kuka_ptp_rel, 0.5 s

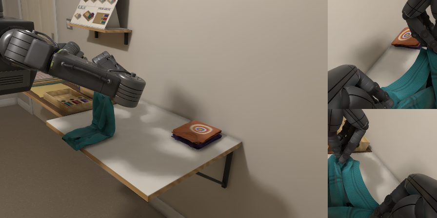R joints 62 46 -74 125 41 -67 60, 471 -61 1001, 3 15 -99, 92 39 9, 0, tips 10 44 101, 19 34 103, 0 46 109, -11 38 102, -23 40 92. L joints 59 45 -70 124 42 -68 56, 478 64 1001, 3 -15 -99, -92 39 -9, 0, tips 12 -42 102, 20 -47 107, 3 -41 105, -11 -38 102, -23 -40 91. Torso joints 781. Base. Camera -228 -1042 1385, 69 63 -35, 69 -72 7

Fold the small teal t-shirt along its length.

R: PTP_REL {A1 -10.26, A2 3.66, A3 -2.57, A4 7.08, A5 -20.48, A6 3.93, A7 6.27}
L: PTP_REL {A1 -10.26, A2 3.85, A3 -2.19, A4 7.12, A5 -19.08, A6 4.85, A7 5.94}
